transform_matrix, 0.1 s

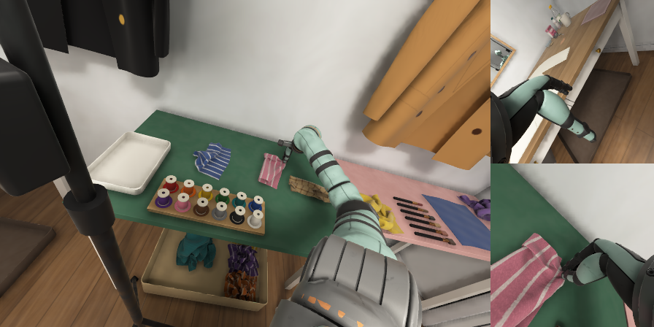R 349 -774 31, 0 0 -100, 41 -91 0, 0, tips 13 30 104, 18 38 104, 3 37 104. L 666 220 168, 0 0 -100, -99 -16 0, 81, tips 13 10 103, 18 -89 104, 3 -89 105. Base. Head -55 30. Camera 210 -76 500, 31 -71 -63, -78 -57 26
right matrix: 0.914 0.405 0.002 0.349 0.405 -0.914 0.002 -0.774 0.003 -0.001 -1.000 0.031; gripper: 0.000; thumb: 0.013 0.030 0.104; index: 0.018 0.038 0.104; middle: 0.003 0.037 0.104
left matrix: 0.162 -0.987 -0.001 0.666 -0.987 -0.162 -0.002 0.220 0.002 0.002 -1.000 0.168; gripper: 0.081; thumb: 0.013 0.010 0.103; index: 0.018 -0.089 0.104; middle: 0.003 -0.089 0.105
base: 0.000 0.000 0.000
head: -0.961 0.522

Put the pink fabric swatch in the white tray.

right matrix: 0.911 0.413 0.001 0.354 0.413 -0.911 0.004 -0.773 0.003 -0.003 -1.000 0.039; thumb: 0.015 0.052 0.095; index: 0.015 0.026 0.098; middle: 0.004 0.034 0.102
left matrix: 0.162 -0.987 -0.002 0.666 -0.987 -0.162 -0.002 0.220 0.002 0.002 -1.000 0.168
